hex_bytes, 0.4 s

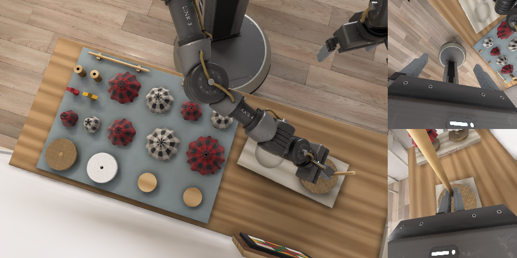R 418 1063 25, 70 64 -33, -43 0 -90, 8. L 364 773 312, 0 100 0, -97 0 -23, 110. Base. Camera 1182, 0 99 16, 100 0 0

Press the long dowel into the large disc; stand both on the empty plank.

7A37F7856800800800FFF800800800800800800000800800800
